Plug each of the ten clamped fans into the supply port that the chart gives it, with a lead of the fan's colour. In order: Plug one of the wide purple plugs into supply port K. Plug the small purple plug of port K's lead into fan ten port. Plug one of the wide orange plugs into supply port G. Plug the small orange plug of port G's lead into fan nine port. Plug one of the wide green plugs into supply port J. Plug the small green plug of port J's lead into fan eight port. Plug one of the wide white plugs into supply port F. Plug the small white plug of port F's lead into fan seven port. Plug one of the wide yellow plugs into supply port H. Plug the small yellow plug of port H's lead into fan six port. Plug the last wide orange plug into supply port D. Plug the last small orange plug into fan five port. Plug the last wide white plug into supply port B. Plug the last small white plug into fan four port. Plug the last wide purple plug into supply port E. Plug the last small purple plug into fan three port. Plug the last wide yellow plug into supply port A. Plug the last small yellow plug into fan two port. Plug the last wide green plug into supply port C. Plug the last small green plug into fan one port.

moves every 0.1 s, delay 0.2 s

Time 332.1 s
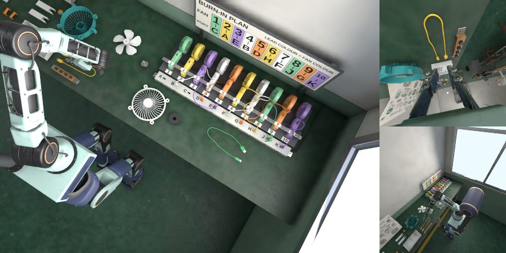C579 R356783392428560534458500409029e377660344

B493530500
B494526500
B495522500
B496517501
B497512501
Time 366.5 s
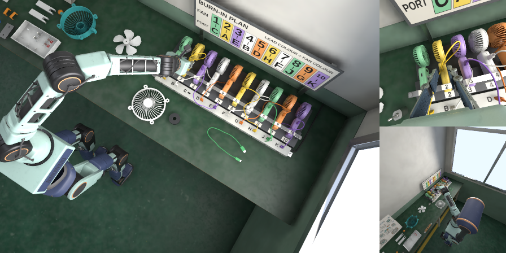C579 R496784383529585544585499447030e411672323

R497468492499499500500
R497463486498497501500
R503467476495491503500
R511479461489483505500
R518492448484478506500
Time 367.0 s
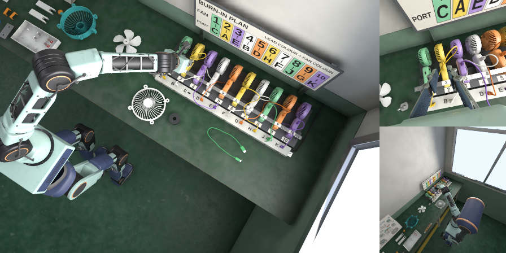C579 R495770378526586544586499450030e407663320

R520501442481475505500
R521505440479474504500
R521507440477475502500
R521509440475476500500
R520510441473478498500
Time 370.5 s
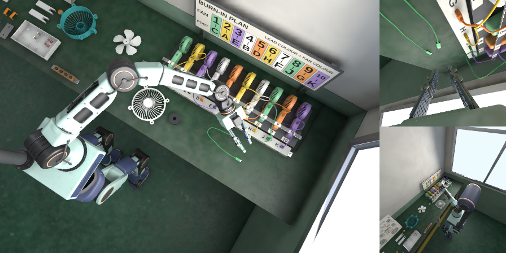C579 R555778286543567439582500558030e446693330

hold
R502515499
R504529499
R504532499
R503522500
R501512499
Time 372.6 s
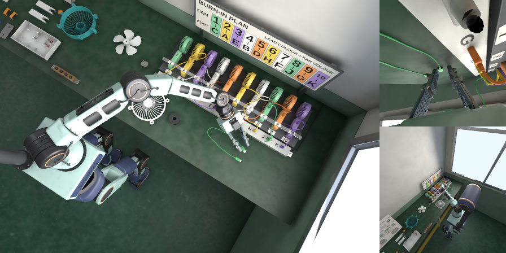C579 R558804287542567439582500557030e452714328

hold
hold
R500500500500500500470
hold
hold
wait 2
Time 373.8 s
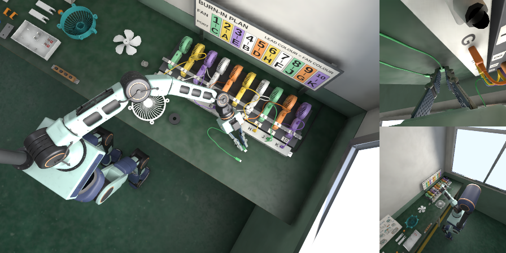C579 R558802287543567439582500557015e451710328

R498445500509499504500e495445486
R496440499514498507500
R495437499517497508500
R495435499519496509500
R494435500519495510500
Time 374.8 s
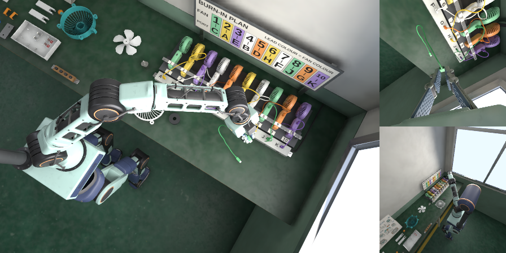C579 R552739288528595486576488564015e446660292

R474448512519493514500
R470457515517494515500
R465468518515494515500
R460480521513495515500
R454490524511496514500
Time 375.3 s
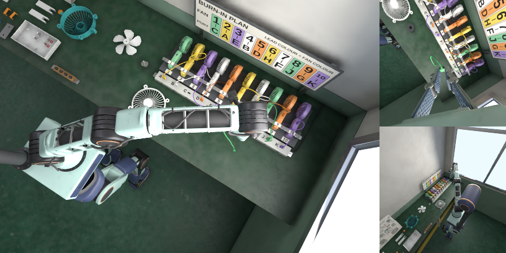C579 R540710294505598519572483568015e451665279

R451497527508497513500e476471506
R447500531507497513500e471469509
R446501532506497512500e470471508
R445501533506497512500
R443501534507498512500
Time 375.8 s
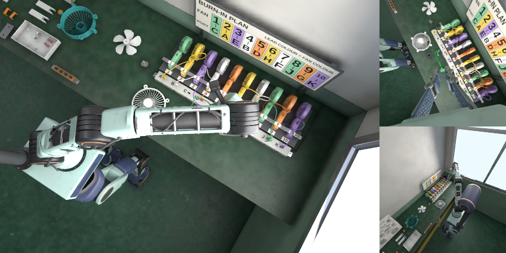C579 R514706309480591536570488570015e438650281

R444501534507498512500
R444501534506498512500
R444501534506498513500
R447501532506498513500
R453501529506498511500
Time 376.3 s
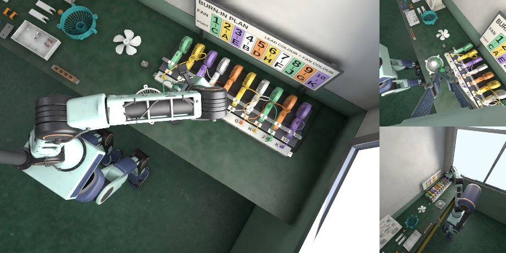C579 R483707327461581545570494571015e422639283

R458500527506499510500
R462500523504499508500
R467500520503499506500
R472500517
R478500514
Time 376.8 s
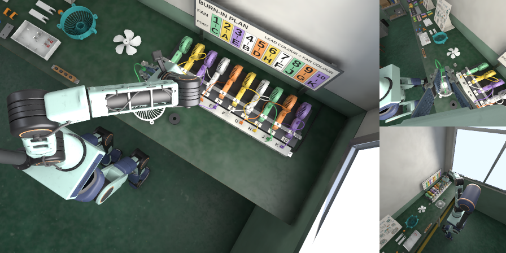C579 R459707341447568551568499573015e414635284

R484500510
R489500507
R494500504
hold
hold
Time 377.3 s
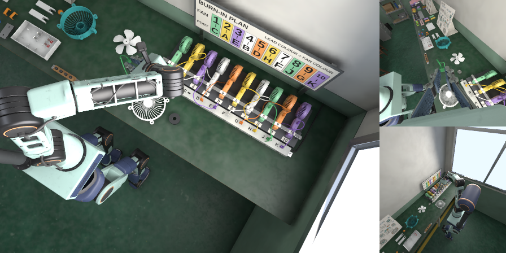C579 R449707347446567551568500573015e408633284

hold
R500500500
hold
hold
hold
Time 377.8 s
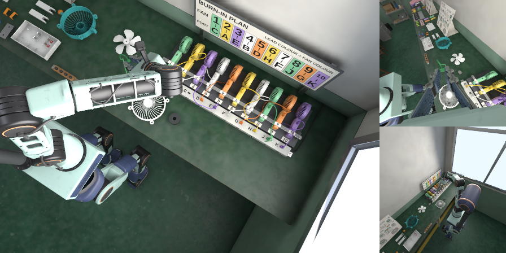C579 R449707347446567551568500573015e408633284

B500502500
B500507500
B500514500
B500520500
B500525500
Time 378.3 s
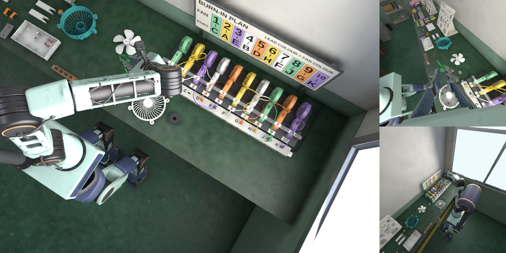C579 R448707348446567551568500573015e406633286

B500529500
B501532500
B501534500
B500535500
B500535500
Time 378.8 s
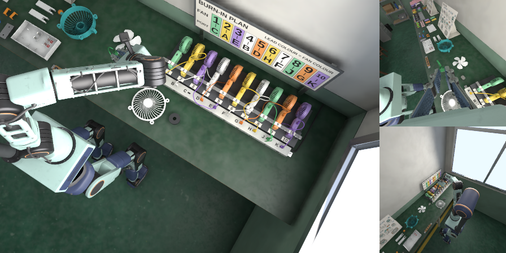C579 R435707356446567551568500573015e392633294

B500533500
B501531500
B500527500
B500523500
B500518500
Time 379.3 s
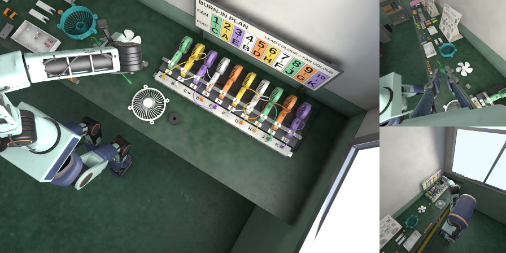C579 R420707366446567551568500573015e377633303

B500512500
B500506500
hold
hold
hold
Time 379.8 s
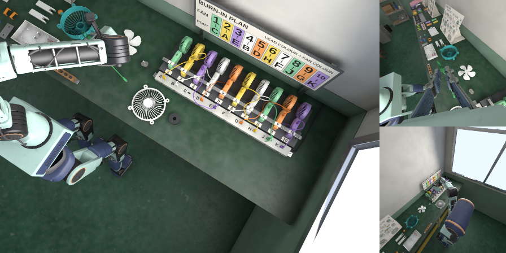C579 R414707369446567551568500573015e373633306

hold
hold
hold
hold
hold
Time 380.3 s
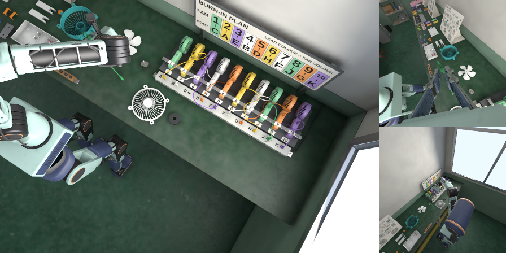C579 R414707369446567551568500573015e373633306

hold
hold
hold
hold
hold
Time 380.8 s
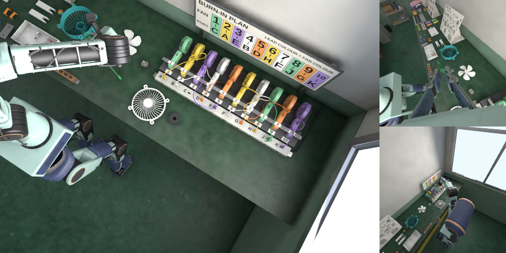C579 R414707369446567551568500573015e373633306

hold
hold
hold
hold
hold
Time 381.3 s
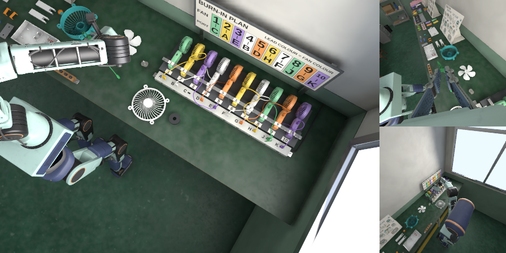C579 R414707369446567551568500573015e373633306

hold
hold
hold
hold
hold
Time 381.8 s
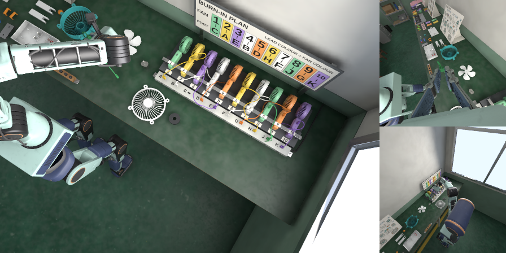C579 R414707369446567551568500573015e373633306

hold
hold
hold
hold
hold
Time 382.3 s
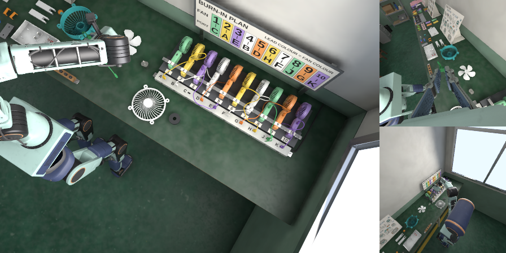C579 R414707369446567551568500573015e373633306

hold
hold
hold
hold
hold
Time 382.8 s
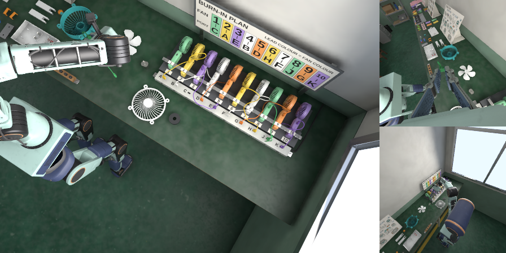C579 R414707369446567551568500573015e373633306

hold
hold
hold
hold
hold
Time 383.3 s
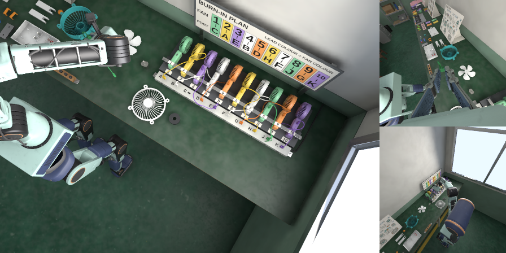C579 R414707369446567551568500573015e373633306

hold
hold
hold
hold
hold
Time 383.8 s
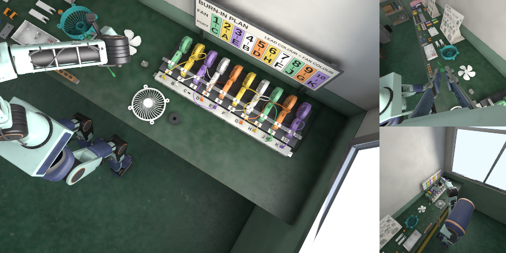C579 R414707369446567551568500573015e373633306

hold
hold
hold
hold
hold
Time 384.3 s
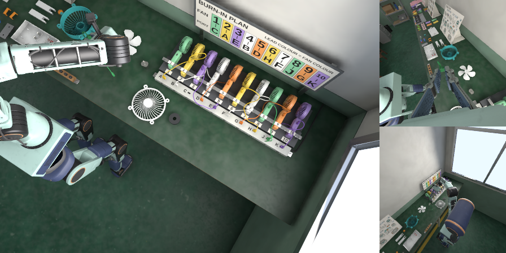C579 R414707369446567551568500573015e373633306

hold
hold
R501516500499501500500
R502534499499501499500
R505546498499502499500
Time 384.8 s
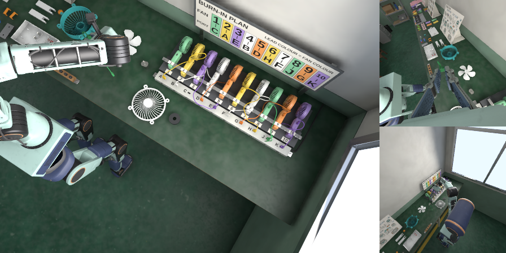C579 R414708369446567551569500573015e373633307

R511549495498504498500
R525545488498507498500
R539537482498510498500
R548533477498511499500
R549531477498511499500
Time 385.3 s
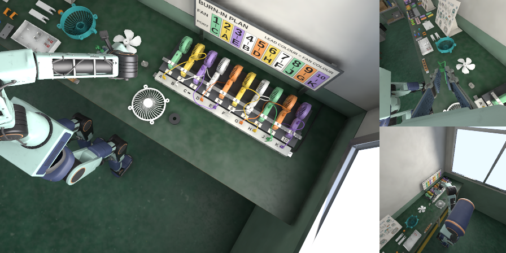C579 R422732366451569553574500567014e385638308

R550531476499511499500
R549530477499511499500
R549530477499511499500
R550530477498511499500
R550530477498512499500
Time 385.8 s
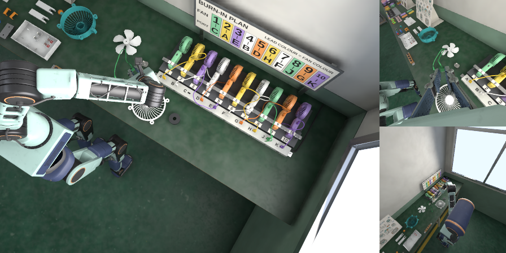C579 R448749353463571560586502551015e404651304

R549530478499513499500
R548531480499515499500
R548532484499519499500
R544532493499527498500
R538530502499535497500e500499501
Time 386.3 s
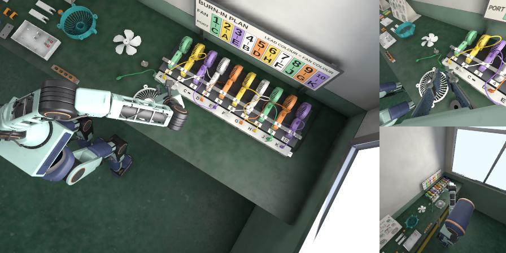C579 R474766342478572565595503530015e418667299

R529526510499539497500e492488507
R523524514499539497500e489485508
R517524513499535498500e492489507
R512525511499529499500
R506523507499518500500
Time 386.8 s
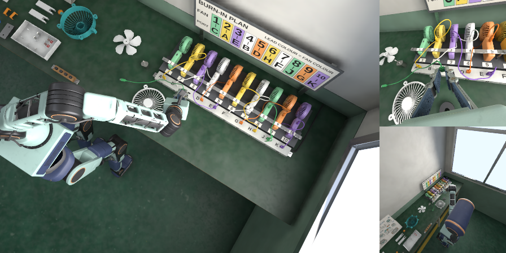C579 R492781344523573564594500467015e416665301

R502520503499508500500
R500513502
R500507502
R500503500
R500502500
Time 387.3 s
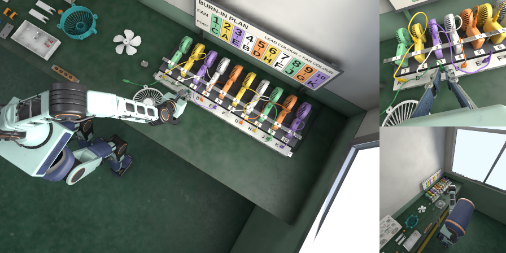C579 R494792347537574557585499447015e418668301

hold
hold
hold
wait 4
R499502501
R499504501
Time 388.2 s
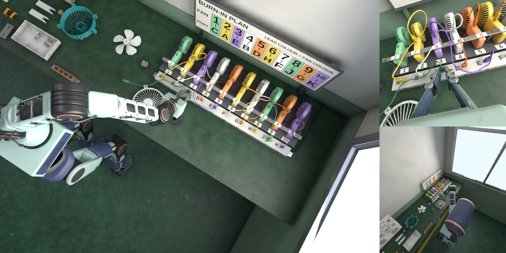C579 R494793347537574557585499447015e419668301

R500505502
R501505503
R501504502
R500504501
R500507500
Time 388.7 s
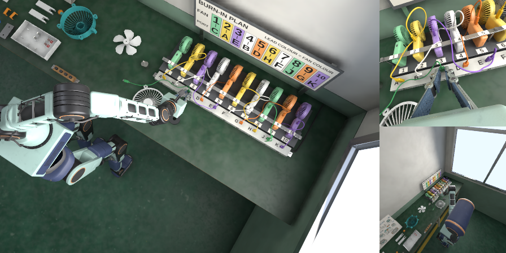C579 R494795347537574557585499447015e420670301

R500510500
R500513501
R500514501
R500513501
R499509500
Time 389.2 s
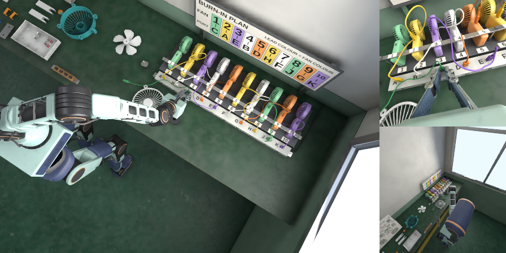C579 R494797348537573557585498447015e421672300

R500504501
R500499501
R500498501
hold
hold
